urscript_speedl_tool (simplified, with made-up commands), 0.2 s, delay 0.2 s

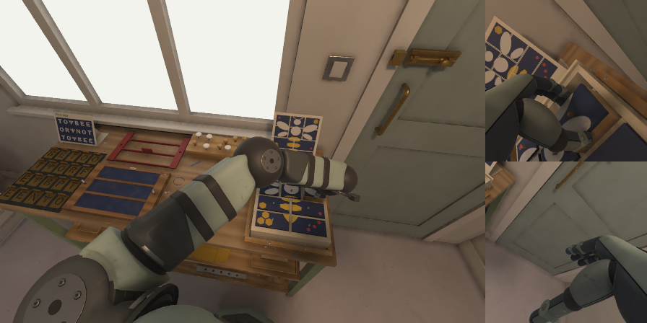R 484 369 104, 0 100 0, 44 0 90, 81, tips 13 -10 103, 18 89 104, 3 90 105, -11 90 102. L 257 616 407, -1 100 1, -20 1 -98, 49, tips 13 -9 104, 20 -71 106, 5 -71 105, -8 -36 47. Base. Head 26 49. Camera 727, 0 75 66, 100 0 0

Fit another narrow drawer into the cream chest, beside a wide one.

right: speedl(in_tool([0.000, 0.000, 0.000, 0.00, 0.00, 0.00]), a=5)
right: rq_move(0)
right: set_thumb([0.000, 0.000, 0.000])
right: set_index([0.000, 0.000, 0.000])
right: set_middle([0.000, 0.000, 0.000])
right: set_ring([0.000, 0.000, 0.000])
left: speedl(in_tool([0.001, -0.001, 0.027, 0.00, 0.00, 0.00]), a=5)
left: rq_move(148)
left: set_thumb([0.001, 0.010, 0.004])
left: set_index([0.000, 0.000, 0.000])
left: set_middle([0.000, 0.000, 0.000])
left: set_ring([0.000, 0.000, 0.000])
set_base([0.000, 0.000, 0.00])
set_head([0.00, 0.00])
